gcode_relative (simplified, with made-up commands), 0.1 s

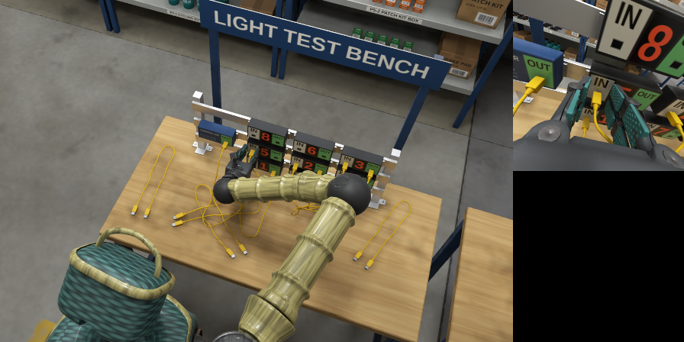R 878 -166 1029, 91 -24 -33, -25 -97 1, 36. Base. Camera -191 -264 2591, 54 4 -84, 11 -99 3

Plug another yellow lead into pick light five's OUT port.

G91 G1 X-12.4 Y3.5 Z3.2 A-0.4 B0.2 C0.5 S35.9
